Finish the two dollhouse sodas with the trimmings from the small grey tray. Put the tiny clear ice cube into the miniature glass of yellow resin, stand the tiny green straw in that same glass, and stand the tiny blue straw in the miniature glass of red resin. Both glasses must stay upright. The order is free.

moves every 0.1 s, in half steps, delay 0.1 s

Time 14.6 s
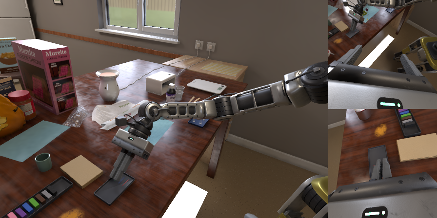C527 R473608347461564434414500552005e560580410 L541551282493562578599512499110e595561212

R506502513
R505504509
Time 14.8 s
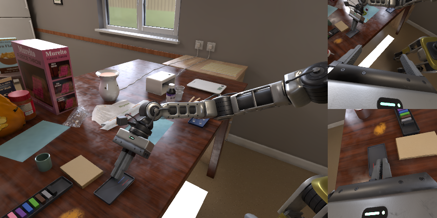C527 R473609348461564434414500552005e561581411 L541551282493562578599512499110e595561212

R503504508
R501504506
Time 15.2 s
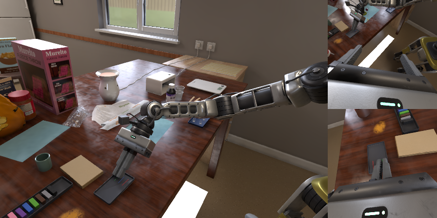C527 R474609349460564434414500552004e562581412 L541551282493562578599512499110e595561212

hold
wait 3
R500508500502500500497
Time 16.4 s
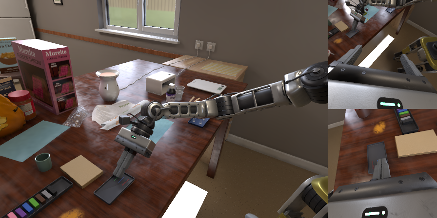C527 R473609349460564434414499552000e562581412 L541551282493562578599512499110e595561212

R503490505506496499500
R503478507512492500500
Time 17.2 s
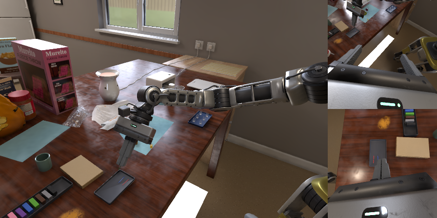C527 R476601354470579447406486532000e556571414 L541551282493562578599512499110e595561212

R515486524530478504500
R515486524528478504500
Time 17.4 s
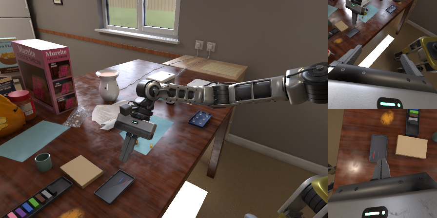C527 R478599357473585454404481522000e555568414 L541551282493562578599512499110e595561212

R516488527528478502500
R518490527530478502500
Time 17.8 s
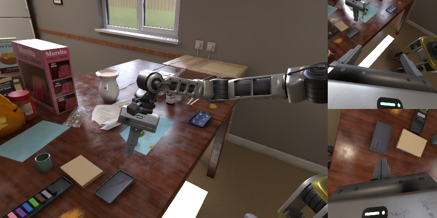C527 R481597363477592469403476500000e554564416 L541551282493562578599512499110e595561212

R518494529530480502500
R520496529528480502500
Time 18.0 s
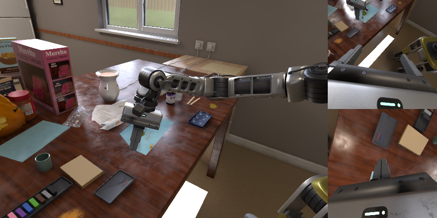C527 R484596366478595478404475489000e554562417 L541551282493562578599512499110e595561212

R520496529528478502500
R518498529530478502500
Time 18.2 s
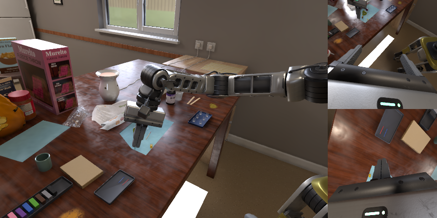C527 R486595369478597487405476479000e554560418 L541551282493562578599512499110e595561212

R518500527530478502500
R520500527530478502500
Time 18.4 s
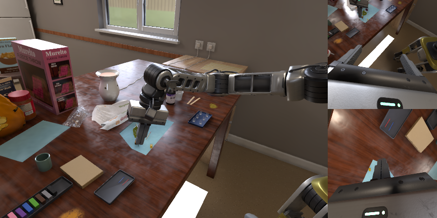C527 R488595373477597496408477468000e555559419 L541551282493562578599512499110e595561212

R518502527530478504500
R516506527528480504500
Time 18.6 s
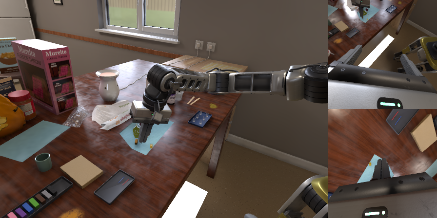C527 R490595376476597505411480458000e555558420 L541551282493562578599512499110e595561212

R517508525528480502500
R517508521530478502500
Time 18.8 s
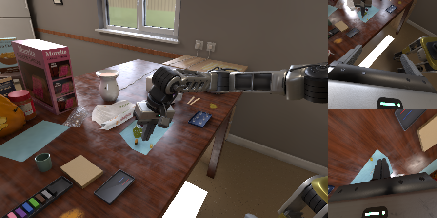C527 R492596379473595514415484449000e556558422 L541551282493562578599512499110e595561212

R515508520530478502500
R516512518528480502500
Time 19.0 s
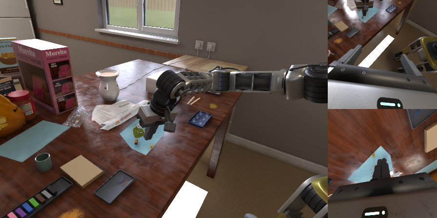C527 R493597381471593522420489440000e557557423 L541551282493562578599512499110e595561212

R514514516524482501500
R512516516520486501500
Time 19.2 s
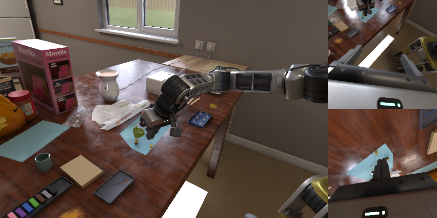C527 R495598383468590529425495434000e557558423 L541551282493562578599512499110e595561212

R508514513514490502500
R505512507508494501500
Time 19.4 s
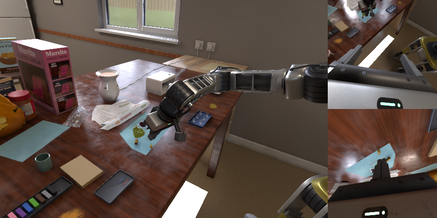C527 R496600385465588534429499430000e558558424 L541551282493562578599512499110e595561212

R504508503
hold
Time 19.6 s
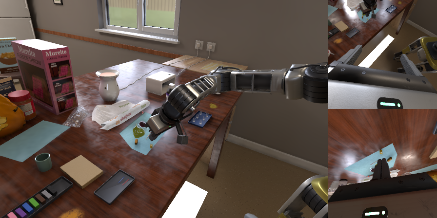C527 R497601385464587535430500429000e559558424 L541551282493562578599512499110e595561212

hold
hold
hold
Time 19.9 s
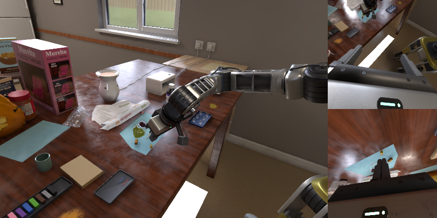C527 R497601385464587535430500429000e559558424 L541551282493562578599512499110e595561212

R500502500
R500506500
R500510498
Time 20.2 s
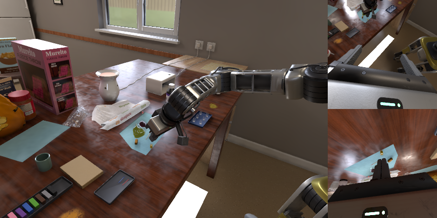C527 R497602385464587535430500429000e559558424 L541551282493562578599512499110e595561212

R501512496
R503514496
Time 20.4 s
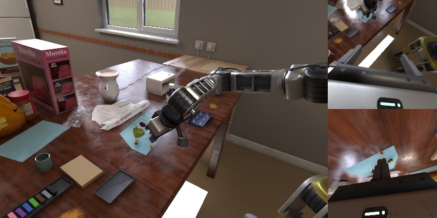C527 R497603385464587535430500429000e559559424 L541551282493562578599512499110e595561212

R503516496
R503516496
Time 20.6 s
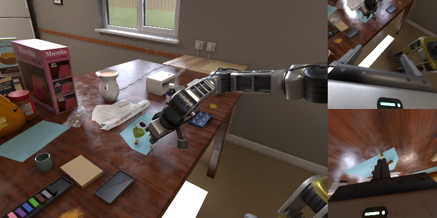C527 R497605385464587535430500429000e559559424 L541551282493562578599512499110e595561212

R502512498
R502508498
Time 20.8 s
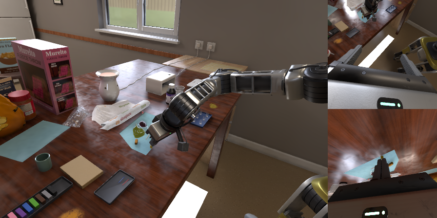C527 R497606384464587535430500429000e559560424 L541551282493562578599512499110e595561212

R500506500
R500502500
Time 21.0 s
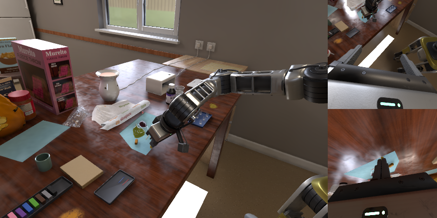C527 R497607384464587535430500429000e559560424 L541551282493562578599512499110e595561212

R500500500
hold
hold
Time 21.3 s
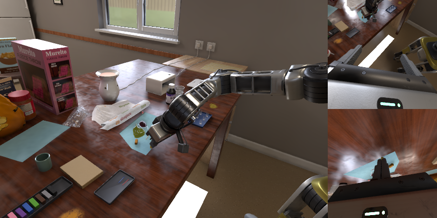C527 R497607384464587535430500429000e559560424 L541551282493562578599512499110e595561212

R500500500500500500509
hold
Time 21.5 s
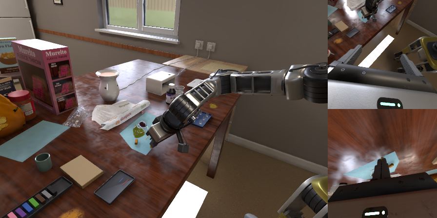C527 R497607384464587535430500429009e559560424 L541551282493562578599512499110e595561212

hold
hold
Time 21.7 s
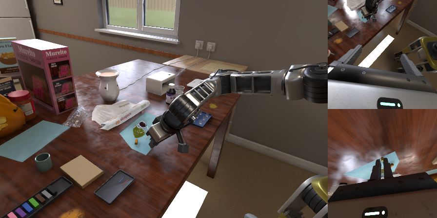C527 R497607384464587535430500429009e559560424 L541551282493562578599512499110e595561212

hold
hold
R500494500
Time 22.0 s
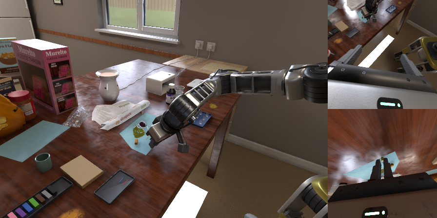C527 R497607384464587535430500429009e559560424 L541551282493562578599512499110e595561212

R500488500
R498480498496502499500
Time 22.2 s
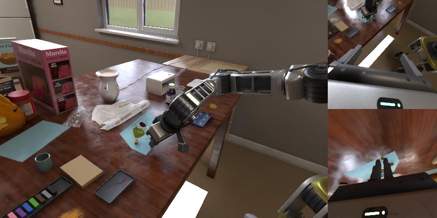C527 R497606384464587535430500429009e559560424 L541551282493562578599512499110e595561212

R499476496492506499500
R497478493484512498500
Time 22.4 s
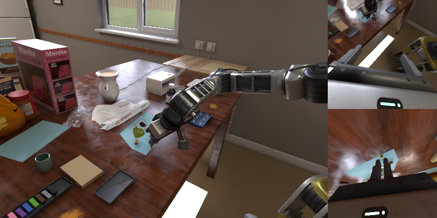C527 R497603384465588533428498430009e558559424 L541551282493562578599512499110e595561212

R493480489478516497500
R492484485474518496500
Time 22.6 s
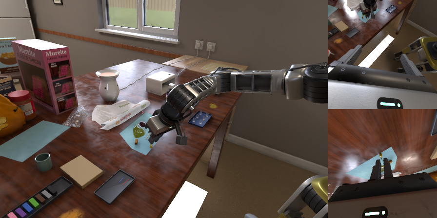C527 R497601383469591528424494435009e558558424 L541551282493562578599512499110e595561212

R492488483472520498500
R490492482470522498500
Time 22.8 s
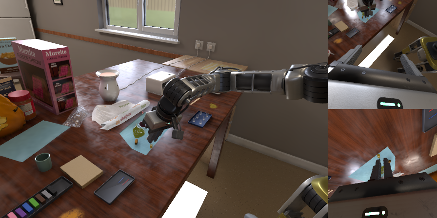C527 R496599381472594520419488442009e558558424 L541551282493562578599512499110e595561212

R488492482470522496500
R489494480470520496500
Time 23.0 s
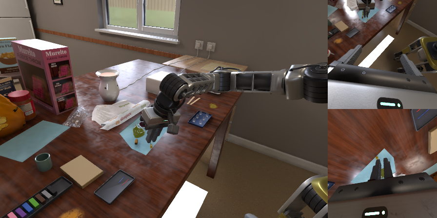C527 R495599379475596512414484451009e558558423 L541551282493562578599512499110e595561212

R489494478470520496500e501510496
R489496478470522498500e501514494
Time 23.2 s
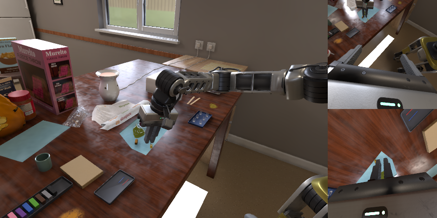C527 R493598376477597502411480460009e558559423 L541551282493562578599512499110e595561212

R487498478470522498503
R487498476470520496503
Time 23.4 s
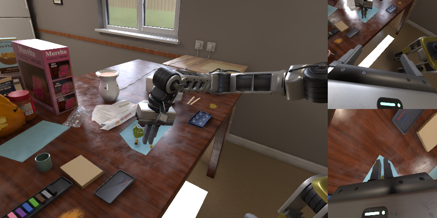C527 R492598374478597493407477470010e558561423 L541551282493562578599512499110e595560212

R487498476470520496497
R485500478472522498500
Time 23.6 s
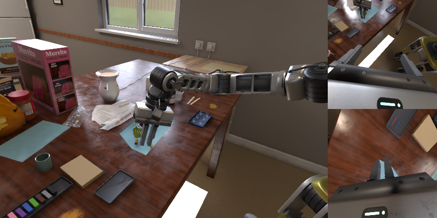C527 R491597371480597484405476480004e558562422 L541551282493562578599512499110e595560212

R485502478472522498500
R485502476470520498500
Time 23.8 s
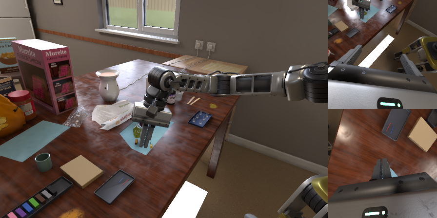C527 R489597369479595475403476491004e558563422 L541551282493562578599512499110e595560212

R487502476470520496500
R487504478470522496500
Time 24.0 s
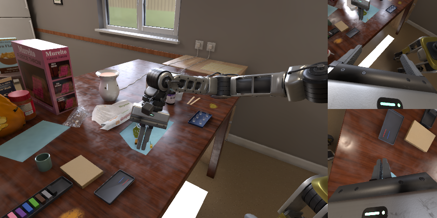C527 R488598366478592466403478501004e559564422 L541551282493562578599512499110e595560212

R487506478470522498500
R487508480470520498500
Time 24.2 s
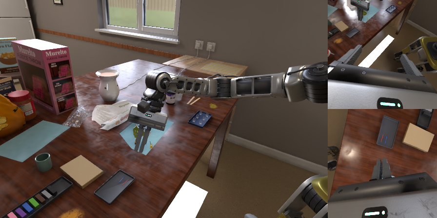C527 R486598363476588458403480512004e560566422 L541551282493562578599512499110e595560212

R488508482470520498500
R488510482470522496500
